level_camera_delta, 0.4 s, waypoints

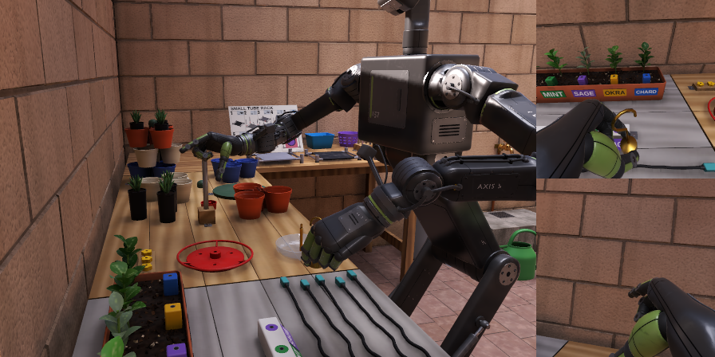R -176 236 1171, -45 57 -69, -77 -64 -2, 72, tips 15 -12 123, 15 105 124, 6 44 75, -10 40 67, -21 39 60. L 85 327 758, -29 83 48, 86 0 51, 10, tips 16 -29 124, 15 -63 125, 7 -45 63, -10 -42 56, -22 -42 51. Base. Camera 469, 0 23 97, 100 0 0

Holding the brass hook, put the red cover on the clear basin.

R523565459485530449500t500500500i501500501m500500500r500500500l500500500 L500500500500500500490t502481494i503518494m500500500r500500500l501501501
